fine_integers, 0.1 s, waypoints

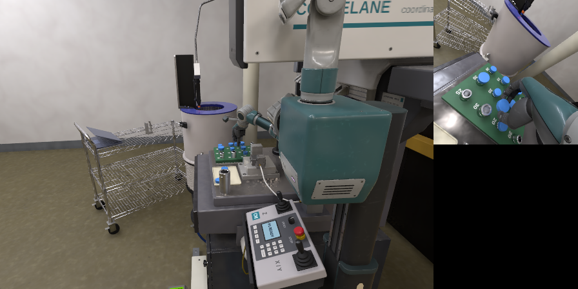R 147 -765 107, 0 0 -100, 18 -98 0, 24, tips 15 27 124, 23 66 125, 6 66 125, -10 43 56, -22 42 51. Base. Camera 293 559 610, -2 -93 -36, -100 3 -3
14695,-76516,10710,-31248,-2829,46,2383,1485,2738,12399,2334,6624,12521,564,6618,12459,-990,4286,5578,-2184,4194,5072,0,0,0

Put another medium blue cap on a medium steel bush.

9261,-82626,10759,-31299,-2653,65,960,1570,3839,12139,2245,6015,12353,646,6209,12360,-993,4126,5662,-2147,4195,5062,12,-14,5
